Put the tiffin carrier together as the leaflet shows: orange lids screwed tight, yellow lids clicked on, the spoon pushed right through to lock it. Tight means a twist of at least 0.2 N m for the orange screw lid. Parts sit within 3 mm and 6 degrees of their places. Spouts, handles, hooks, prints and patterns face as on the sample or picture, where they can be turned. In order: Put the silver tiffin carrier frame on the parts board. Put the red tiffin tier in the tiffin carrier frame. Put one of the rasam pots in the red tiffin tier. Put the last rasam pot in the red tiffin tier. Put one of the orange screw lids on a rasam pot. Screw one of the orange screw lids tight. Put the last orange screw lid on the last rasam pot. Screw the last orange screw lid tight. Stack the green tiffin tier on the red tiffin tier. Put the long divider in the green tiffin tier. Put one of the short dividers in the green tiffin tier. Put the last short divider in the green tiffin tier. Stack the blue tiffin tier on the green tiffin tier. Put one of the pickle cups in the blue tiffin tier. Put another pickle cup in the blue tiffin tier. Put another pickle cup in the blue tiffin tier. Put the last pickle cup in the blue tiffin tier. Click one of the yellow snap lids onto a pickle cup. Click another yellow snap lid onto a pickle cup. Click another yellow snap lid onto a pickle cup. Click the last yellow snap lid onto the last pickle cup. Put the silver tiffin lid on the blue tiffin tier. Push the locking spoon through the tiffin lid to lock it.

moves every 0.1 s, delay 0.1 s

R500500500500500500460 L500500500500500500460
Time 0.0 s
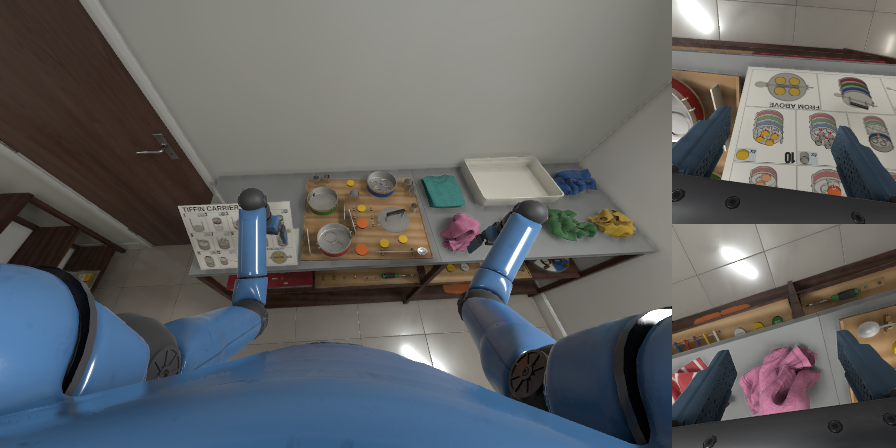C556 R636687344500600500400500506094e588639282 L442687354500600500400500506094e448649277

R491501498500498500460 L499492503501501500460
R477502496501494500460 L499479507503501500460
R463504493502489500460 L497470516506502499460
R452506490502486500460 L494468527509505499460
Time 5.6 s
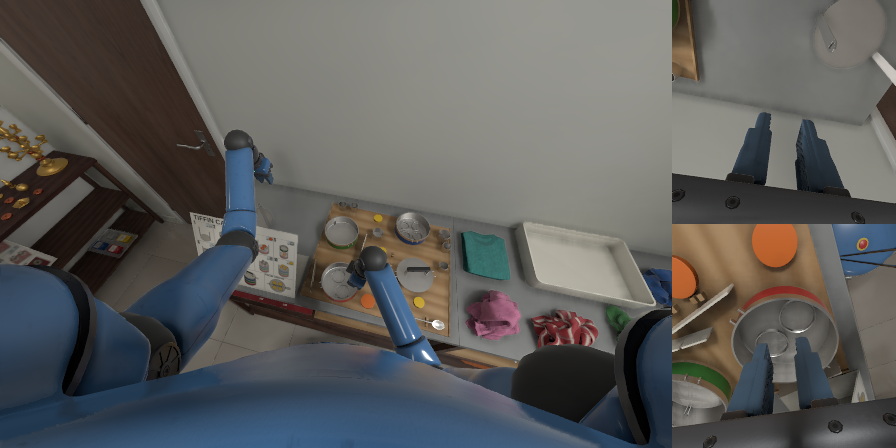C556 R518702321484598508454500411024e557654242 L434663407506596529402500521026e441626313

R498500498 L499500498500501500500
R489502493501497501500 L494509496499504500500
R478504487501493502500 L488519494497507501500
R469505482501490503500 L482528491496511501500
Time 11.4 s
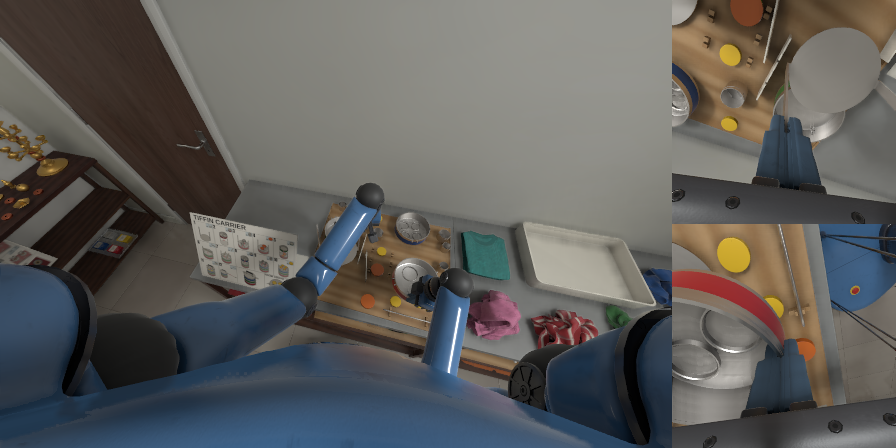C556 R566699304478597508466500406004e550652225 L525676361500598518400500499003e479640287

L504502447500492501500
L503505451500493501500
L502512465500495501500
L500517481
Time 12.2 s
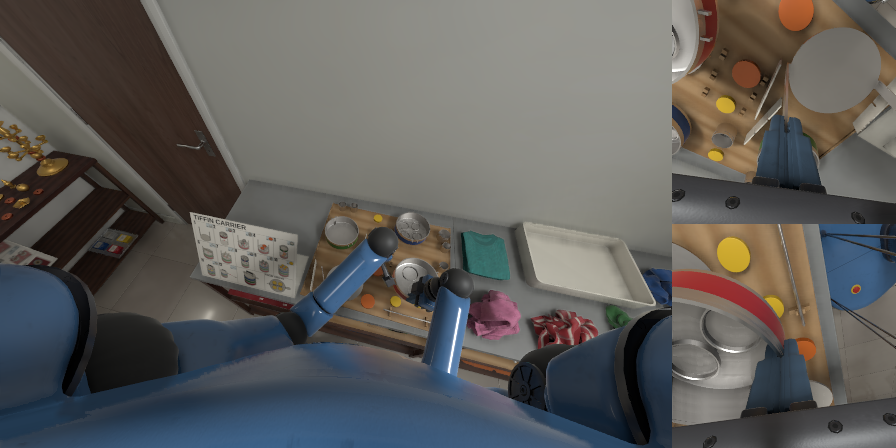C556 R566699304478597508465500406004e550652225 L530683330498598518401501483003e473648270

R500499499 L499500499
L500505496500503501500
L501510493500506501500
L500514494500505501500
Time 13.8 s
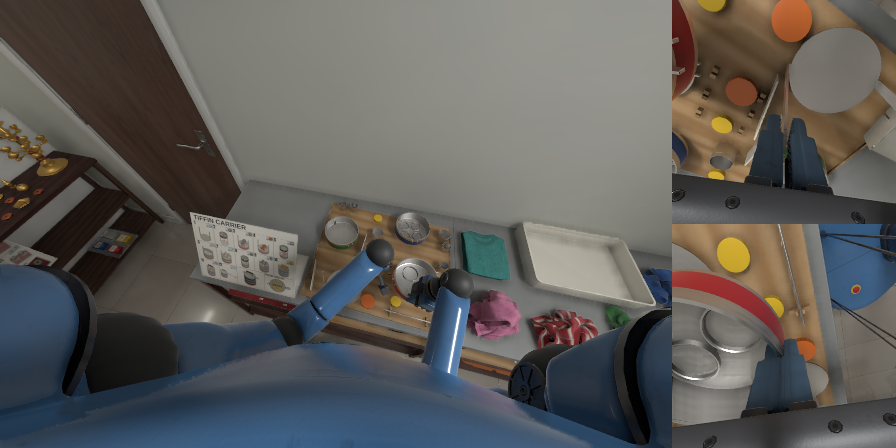C556 R566699304478597508465500406004e550652225 L530695328498598518401500490017e471649267

hold
hold
L499498499
L499488499
L499477499501501500500
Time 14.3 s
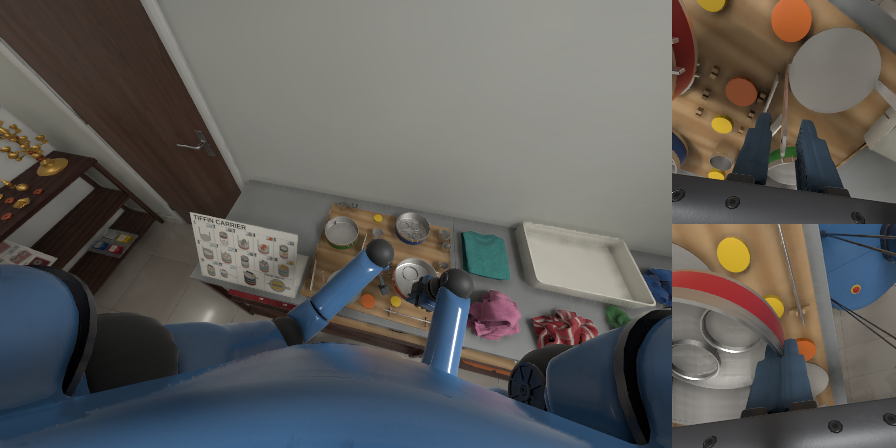C556 R566699304478597508465500406004e550652225 L530695328498598518401500490026e471649267

L496473498502504501500
L490475495502507503500
L483483493504510504500
L478493491506514505500
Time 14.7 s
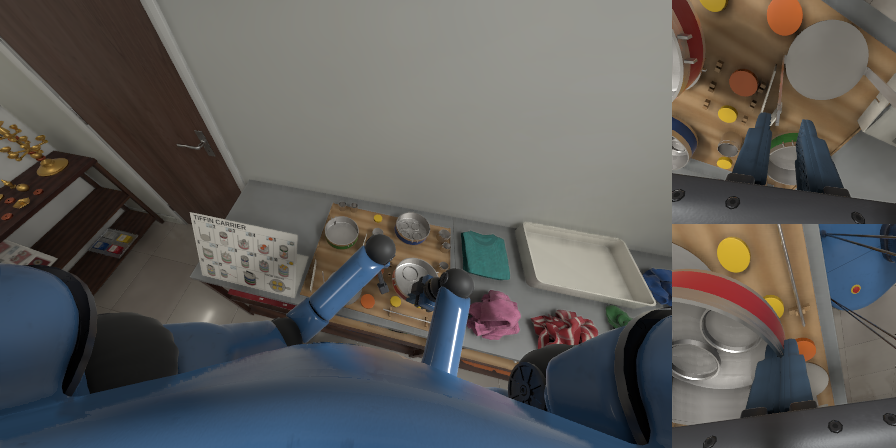C556 R566699304477597508465500406004e550652225 L528684327498598520400498496026e470650266

L477498489506515505500
L477497489507515505500
L477497488507516504500
R499497499 L476498487507516503500
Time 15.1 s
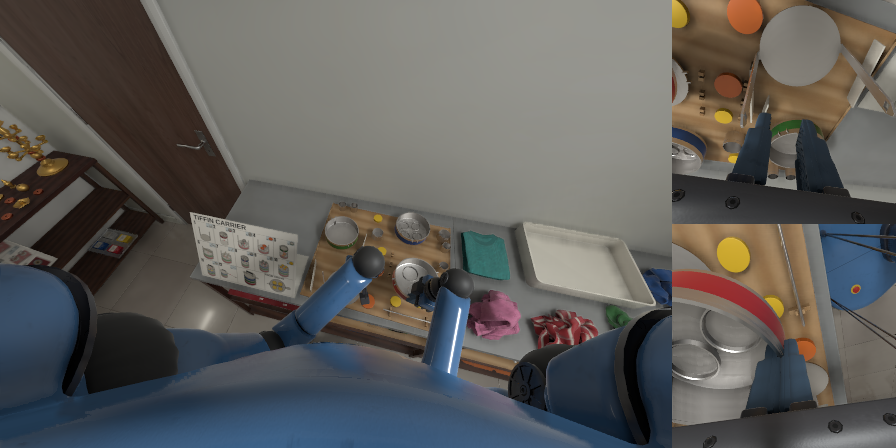C556 R566699304477597508465500406004e550652225 L518681322496595530402490518026e461653258

R492485498502501500500 L474498486507515503500
R482473496503503500500 L473498484507515503500
R473466494503504500500 L472497482508515503500
R466463494503503501500 L472497481508515502540
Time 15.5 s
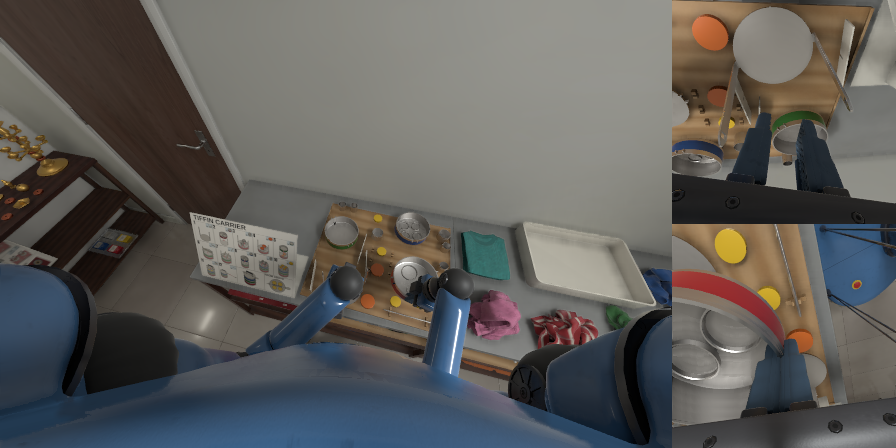C556 R562693303478597511463502407004e550651222 L507681316501591541410483540026e446654246

R460466495503502501500 L471497480507516501540
R455473496 L471498480507516501540
R451479498 L471498479508515501540
R450485499 L471497478508515500540
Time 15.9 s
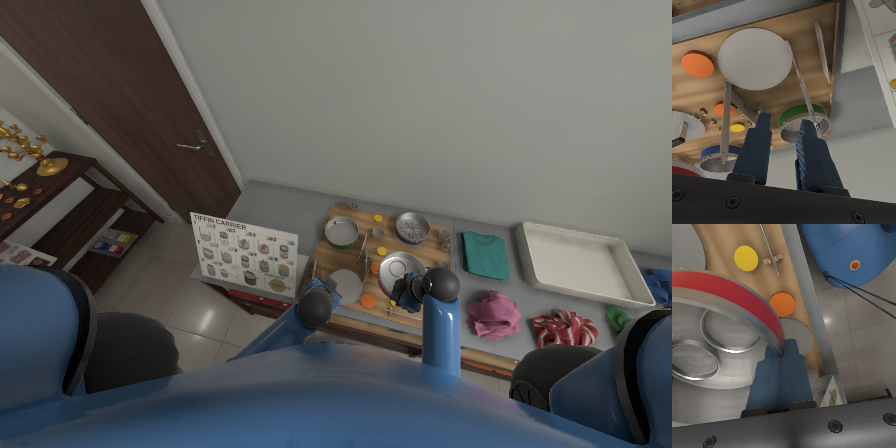C556 R547680301478597515459505409004e557650217 L496679308509587549421476556026e426649232

R448491499500499501500 L470497478507516500540
R448495500499499501500 L470497478507516499540
R457499500 L476498481506513499530
R467502500499499500500 L482498484505510499500
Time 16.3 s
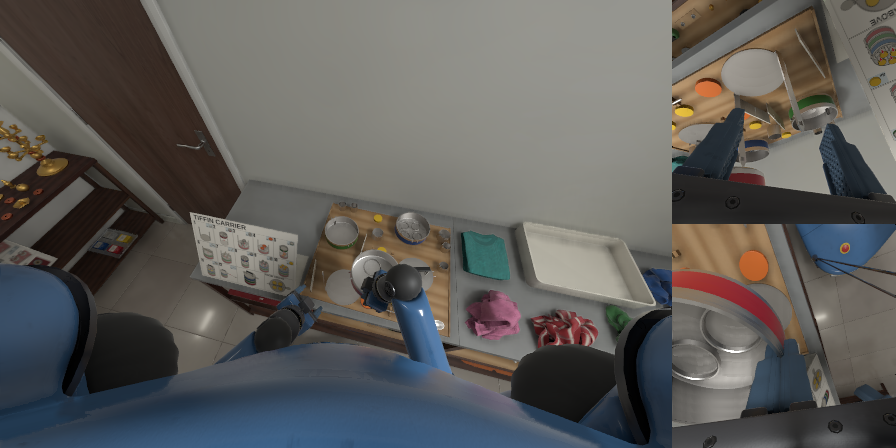C556 R522674299478597514460504408004e565652226 L481678297523580556438468572079e407634212

R471503501498499500500 L484499486504509499500
R477503501 L487499489503507499500
R486502500499500500500 L492499492502504500500
R492501500 L495499495501503500500
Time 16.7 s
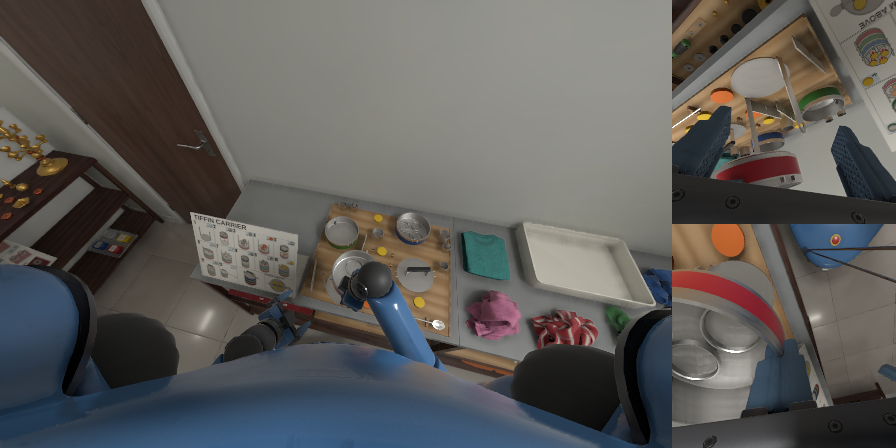C556 R509675299478597511461502408004e564653234 L474678291532576557448464577094e413622190

R492501501 L495500496
R492501501500500500500 L493502495499502501500e565495477
R492501501 L494502495500503500500e585496480
R494501500 L499497498503503499500e584496491
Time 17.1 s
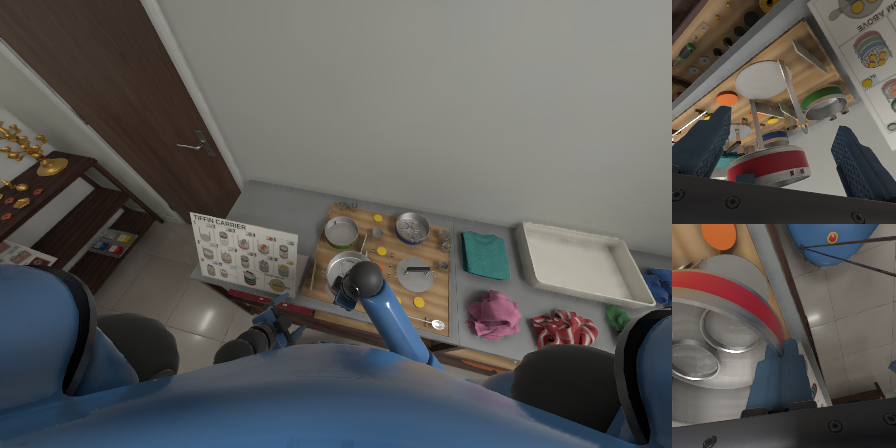C556 R505676299478597510461501408004e562653237 L470678288533576556451464579094e435618179

R497501500500500500500
L501498501501501500500
R499499500
hold
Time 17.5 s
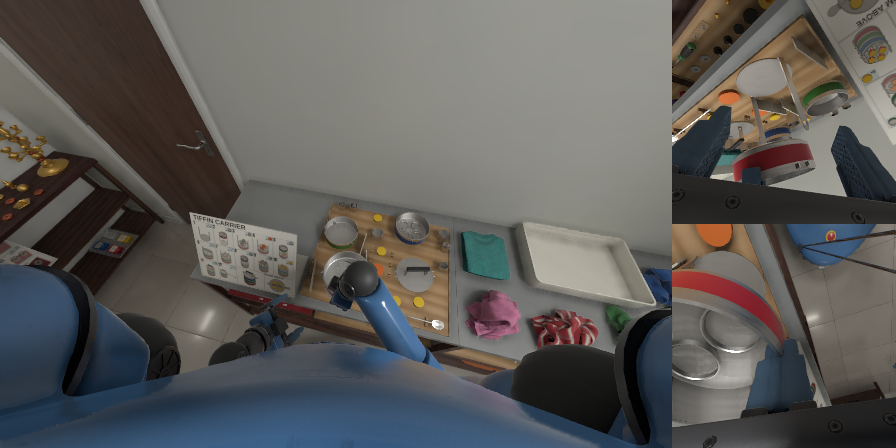C556 R503677299478597509461500408004e561654238 L470677288535574557453462579094e455617177

hold
hold
R501510503
R500519506
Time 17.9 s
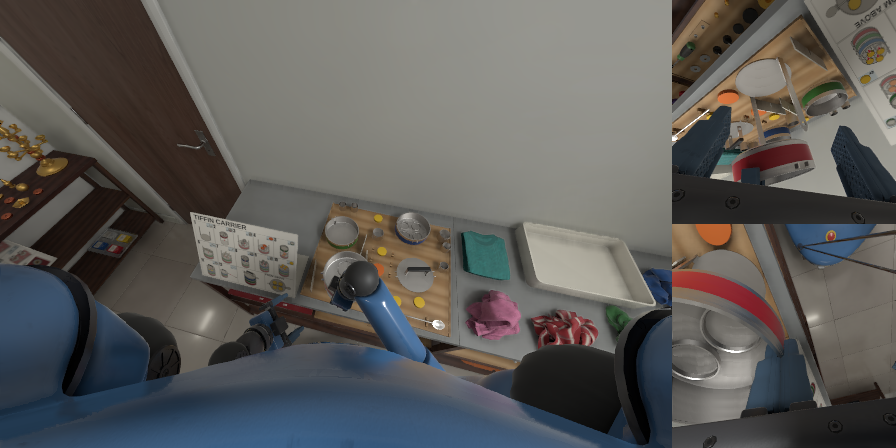C556 R503676299478597509461500408004e562654238 L470677288535574557452462579094e456617176

R499519509
R499515511
R498510513
R498507513
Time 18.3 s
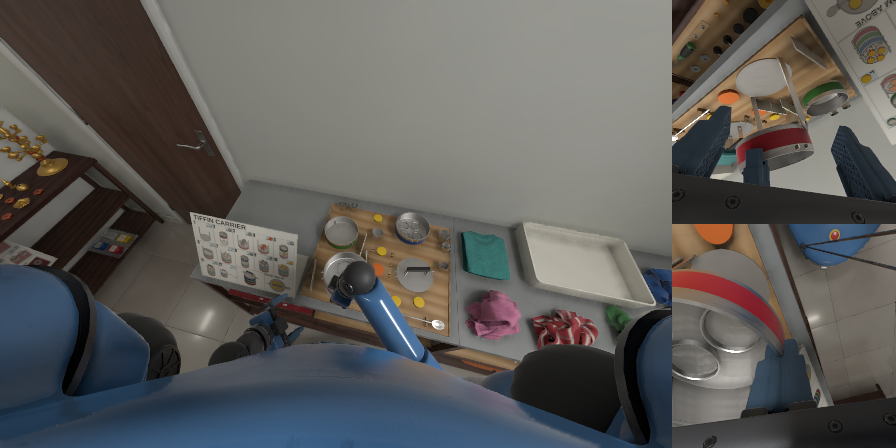C556 R503684302478597509461500408004e561654237 L470677288535574557453462579094e456617177

R499507512
R500509509
R500510505
R500513501
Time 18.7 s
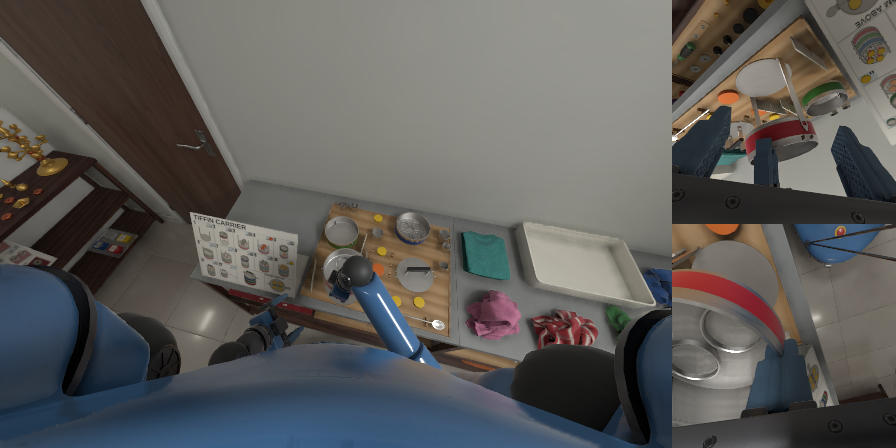C556 R502689308478597509461500408004e559654240 L470677288535574557453462579094e456617176

R500520499
R500526500
R501530500
R501531500
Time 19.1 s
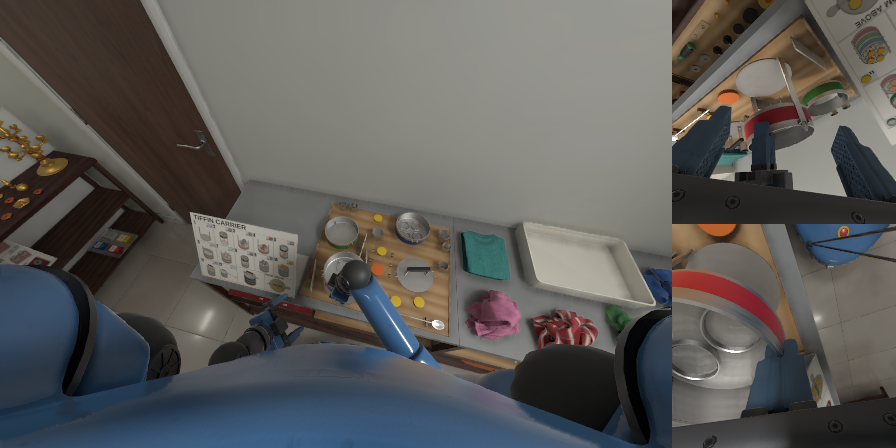C556 R502696309478597509461500408004e560654239 L470677288535574557453462579094e456617177

R500531500
R500531500
R500530500
R500529500
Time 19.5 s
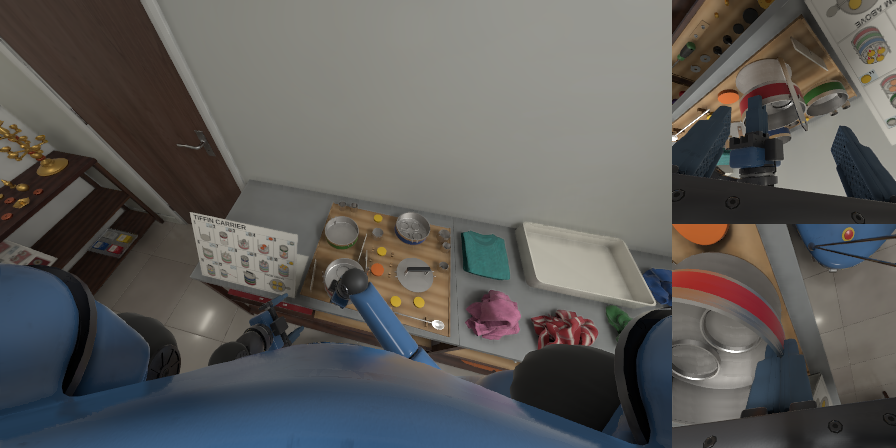C556 R502710309478597509461500408004e561654238 L470677288535574557453462579094e456617176

R500523500
R500516500
R501511500
R501507500
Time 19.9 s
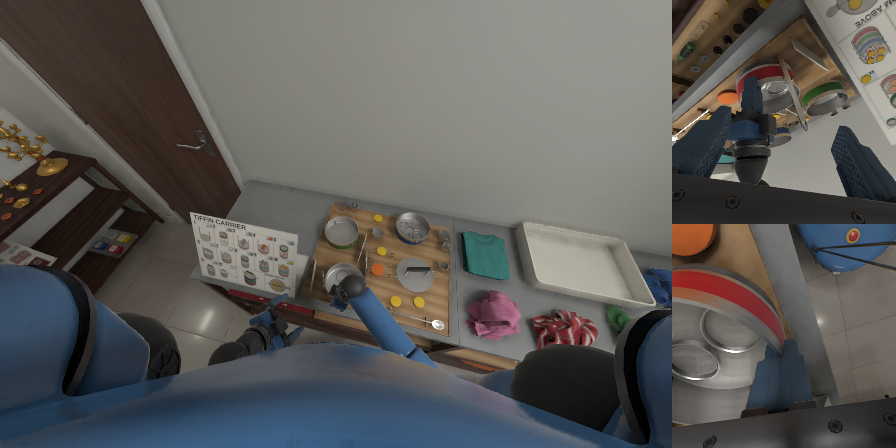C556 R502723309478597509461500408004e560654239 L470677288535574557453462579094e456617176

R500503499
hold
hold
hold
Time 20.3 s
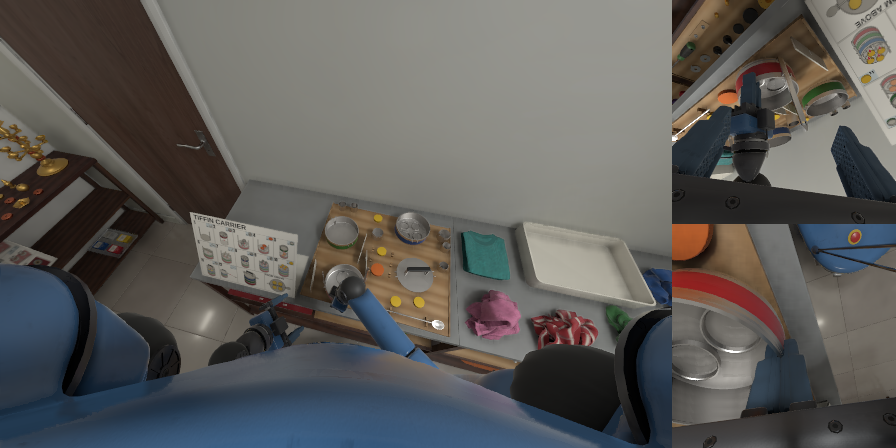C556 R502725309478597509461500408004e560654239 L470677288535574557453462579094e456617177

R500500500500500500511
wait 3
R500500500500500500500
hold
hold
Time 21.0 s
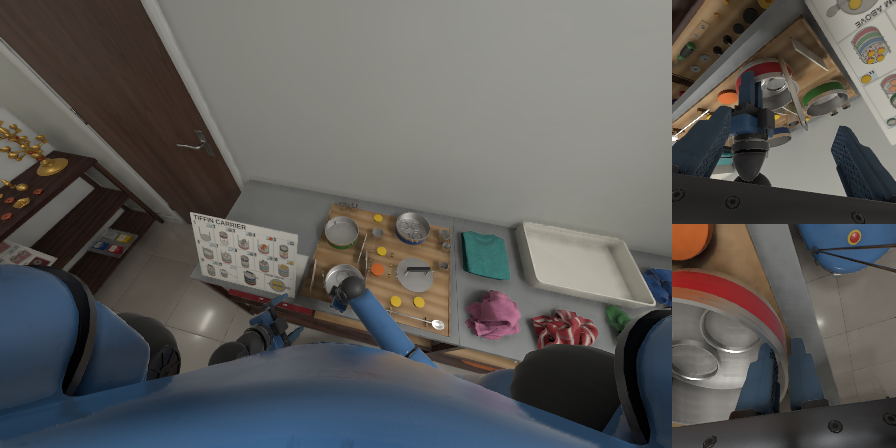C556 R502725309478597509461500408015e560654239 L470677288535574557453462579094e456617177

hold
R500487500
R503475498500500500540
R514472489500502500540
R526474482500504500540
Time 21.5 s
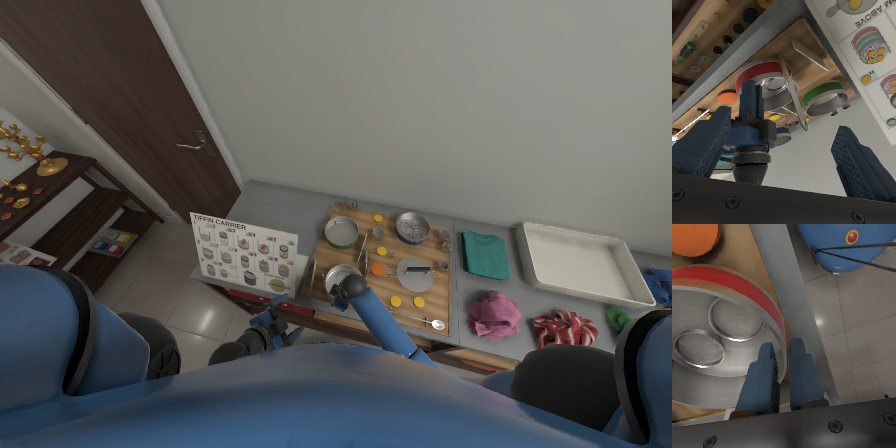C556 R504718308478597510460500408015e561654237 L470677288535574557453462579094e456617176

R538480488500506500540
R546485501500509500534
R547487514500511500500
R546489524500512500500
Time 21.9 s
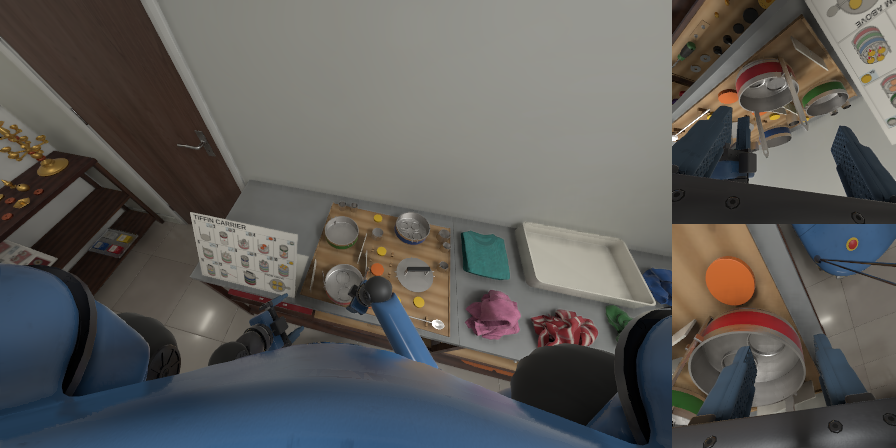C556 R521709305479597512450500413055e565652226 L470677288535574557453462579094e456617177

R546490529500512499500
R545490531500511499500
R545490531500511499500
R545490531500512499500
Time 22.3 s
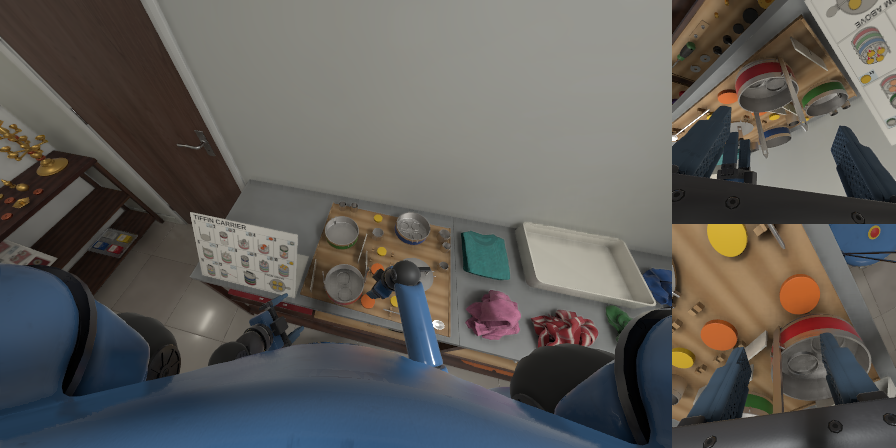C556 R538705316481597515437500422066e559653228 L470677288535574557453462579094e456617176

R545491532500512499500
R544491532500511499500
R544491533500511499500
R544491534500512499500
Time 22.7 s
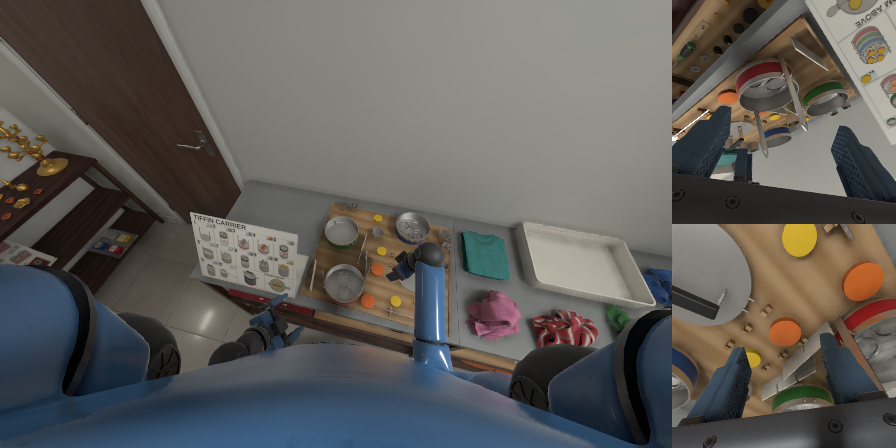C556 R560701332484597518424500436066e557654241 L470677288535574557453462579094e456617177

R543491533500512500500
R542490533500511500500
R542490533500511499500
R542491532500511499500
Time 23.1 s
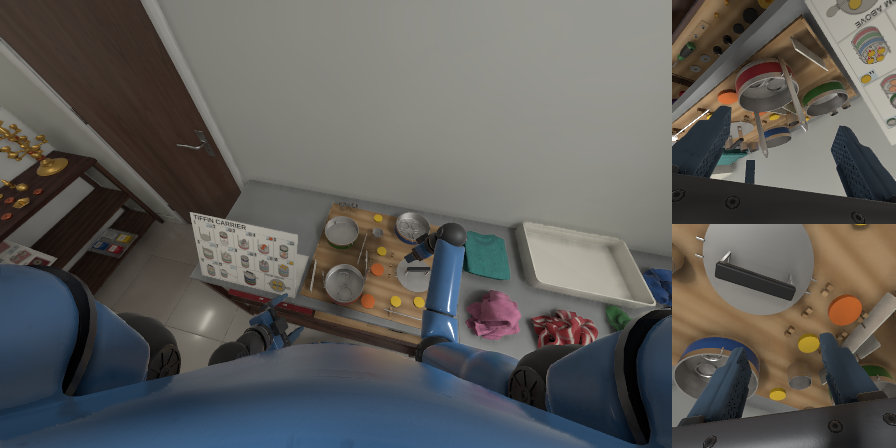C556 R577697345487597520414499448066e562652257 L470677288535574557453462579094e456617176

R542491532500511499500
R542490533500511499500
R542490533500511500500
R542491533501511500500
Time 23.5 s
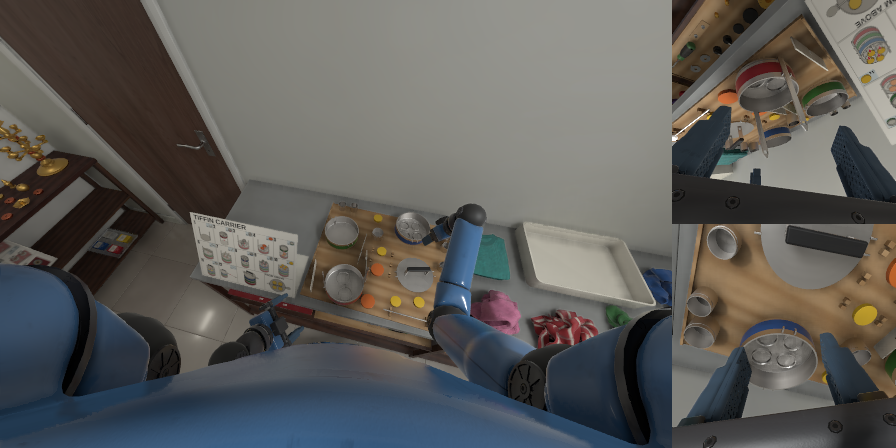C556 R598692362492597522406500466066e570647274 L470677288535574557453462579094e456617177

R541491533501511499500
R541491533500511499500
R539491531500511500500
R536491528500510500500
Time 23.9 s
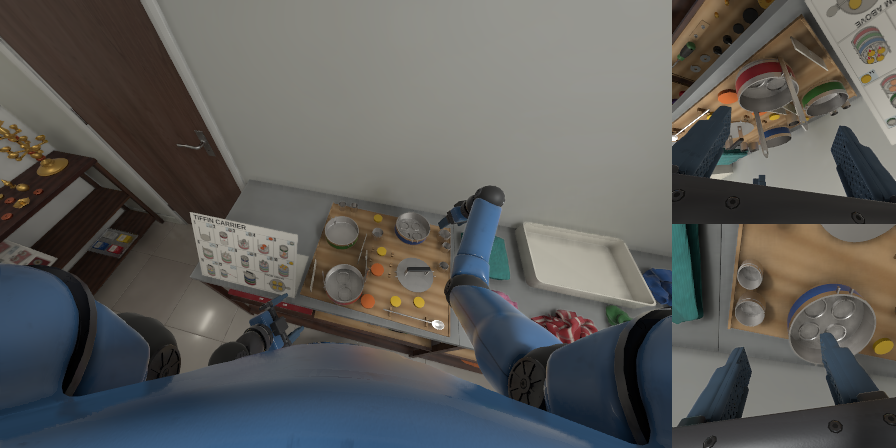C556 R616689377495597523402499482066e581637290 L470677288535574557453462579094e456617177

R527493521501507499500
R517495513501505499500
R507498506
hold
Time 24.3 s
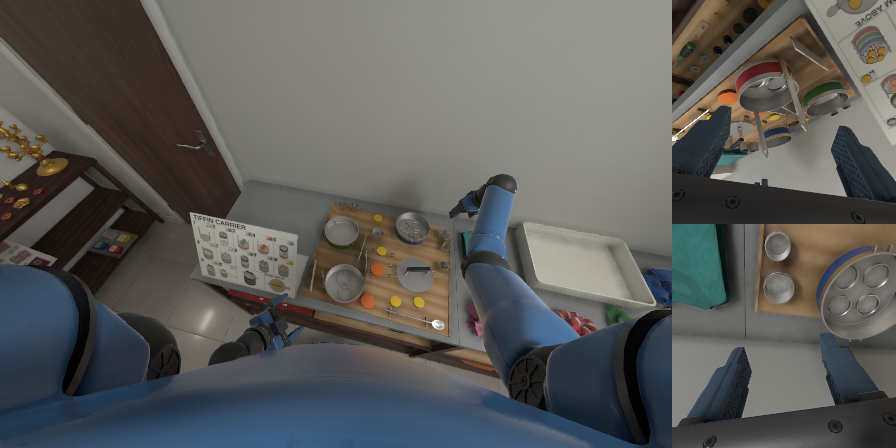C556 R627686385498597524400500492066e589626300 L470677288535574557453462579094e456617176

hold
hold
hold
R500504500e500503500 L500504500e508504501
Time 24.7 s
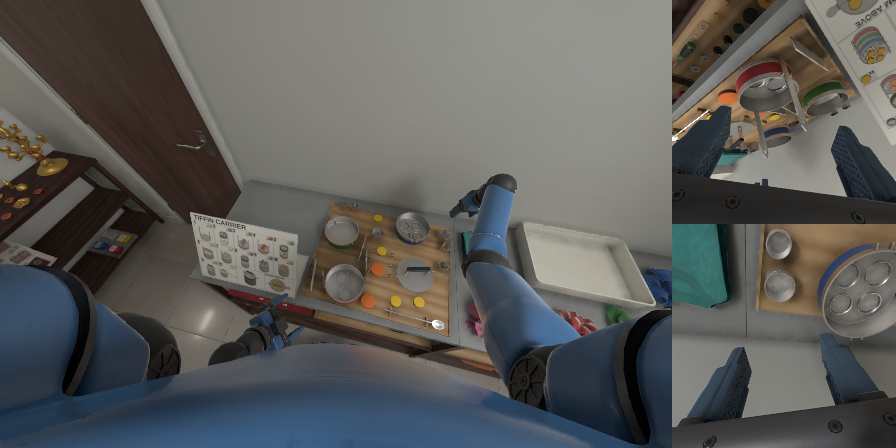C556 R627686385498597524400500492066e590625301 L470677288535574557453462579094e456617177

R500510500e500509501 L500510500e508510501
R500517500e500516501 L501516500e502516500
R500522500e500519501 L501522500e500520500
R500523500e500520501 L500524500e500521501
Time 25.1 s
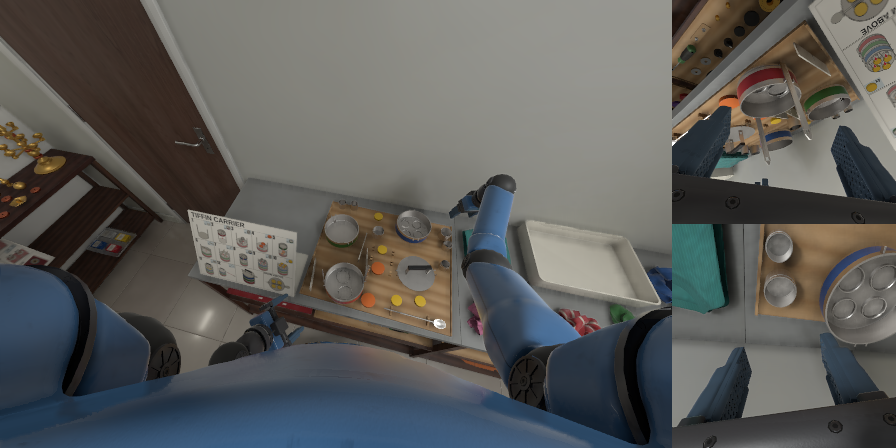C556 R627687385498597524400500492066e589625301 L470677288535574557453462579094e458617177

R500522500e500519501 L500522500500500500500e500520500
R500520500e500519500 L500520500e500519500
R500517500e500519500 L500517500e500519500
R500518500e500519500 L500518500e500519500
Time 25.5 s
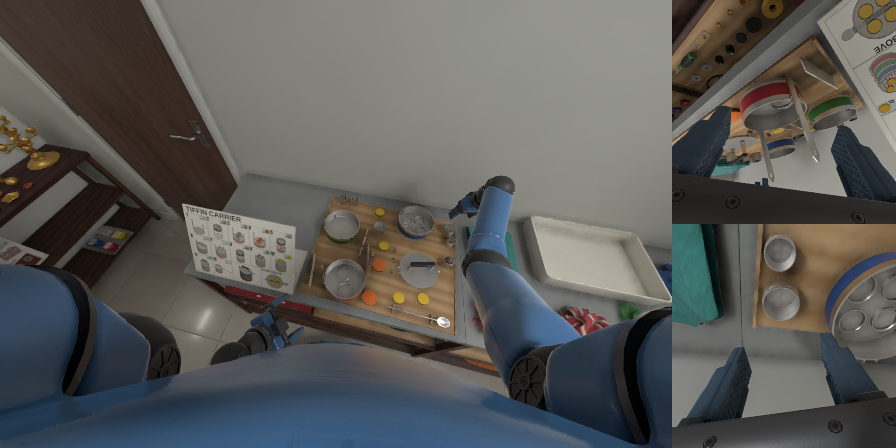C556 R627689385498597524400500492066e590625301 L470679288536574557453462579094e458618177

R500519500e500519500 L500519499e500519500
R500518500e500520500 L500518500e500519500
R500518500e500520500 L500518500e500520500
R500519499e500520500 L500519500e500520500
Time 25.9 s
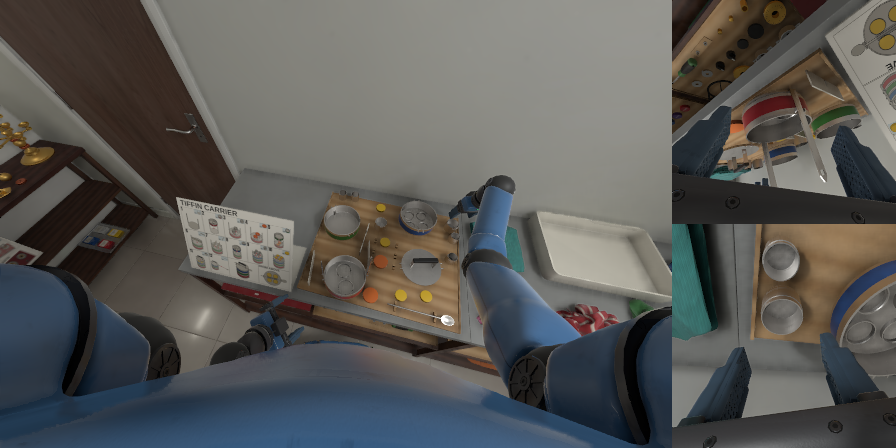C556 R627688385498597524400500492066e590624301 L470679288536574557453462579094e458617177

R500518499e500520500 L500518500e500519500
R500513500e500520500 L500513500e501518499
R500506500e500512500 L500506500e501511499
hold
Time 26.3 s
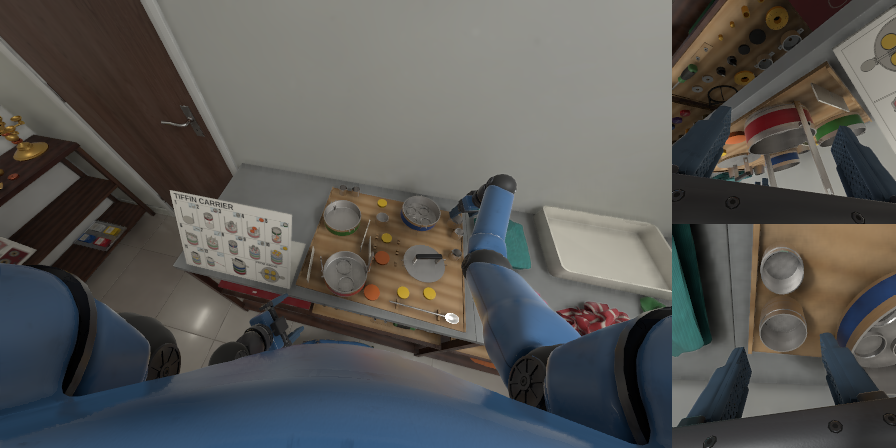C556 R627687385498597524400500492066e589624301 L470677288536574557453462579094e458617177

hold
hold
hold
R499508501
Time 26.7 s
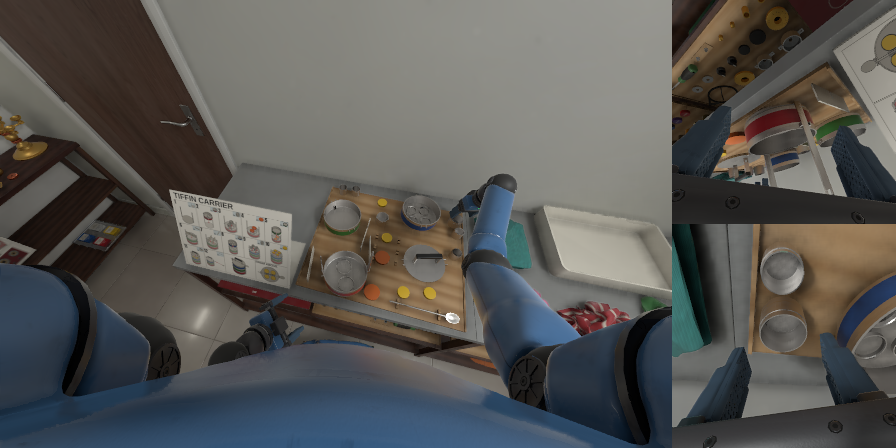C556 R627686385498597524400500492066e590625301 L470677288536574557453462579094e458617177

R499517502
R499521502
R500520501
R500516501
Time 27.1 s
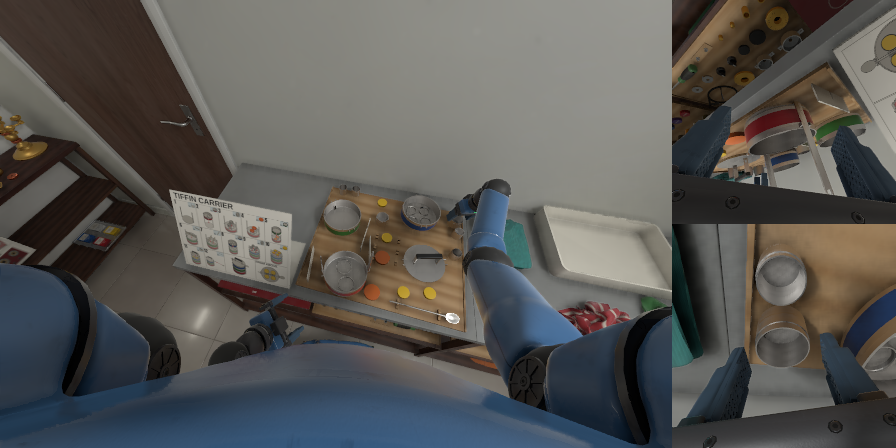C556 R627694385498597524400500492066e590624302 L470677288536574557453462579094e457617177

R500511500
hold
R500501500
R500500500500500500460
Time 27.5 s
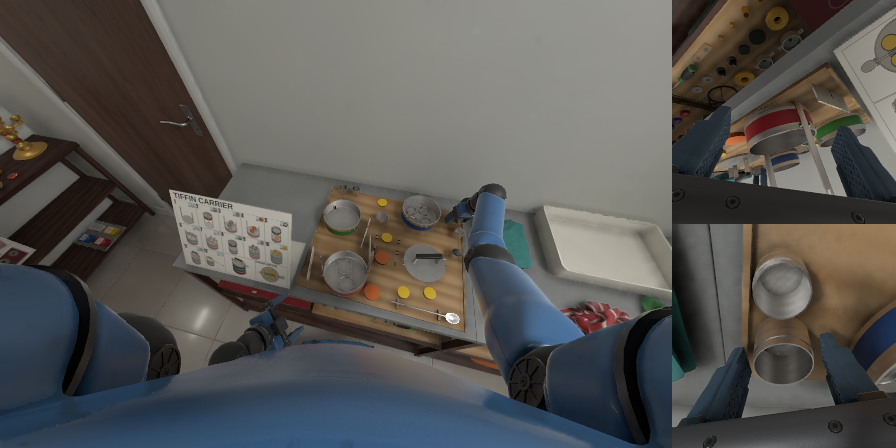C556 R627698386498597524400500492066e590622303 L470677288536574557453462579094e457617177

R500500500500500500460
R500500500500500500460
R500500500500500500460
R500500499499500500490
R500500499500500500490
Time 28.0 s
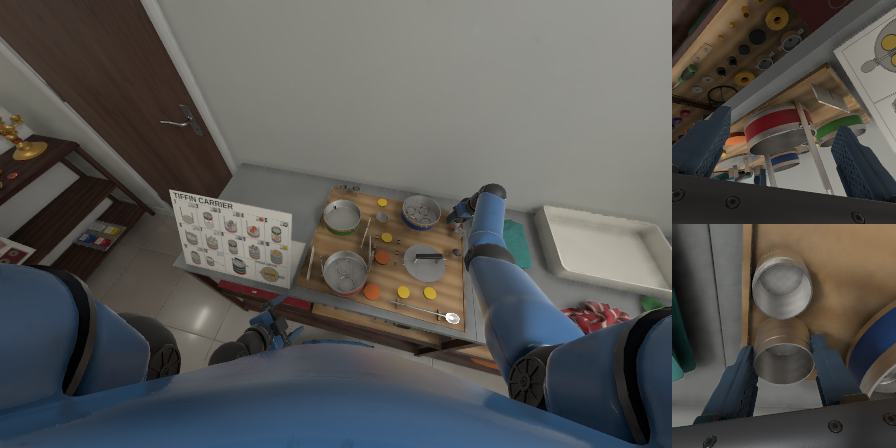C556 R627698386498597524400500492050e591622304 L470677288536574557453462579094e457617177

R500500500500500500490
hold
hold
hold
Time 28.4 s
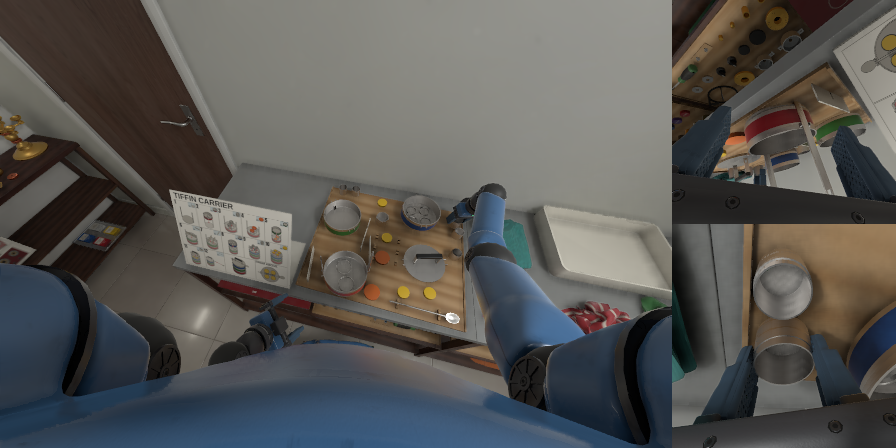C556 R627698386498597523400500492050e591622304 L470677288536574557453462579094e457617177

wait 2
R500487500
R498474500
R491464496
R482461492
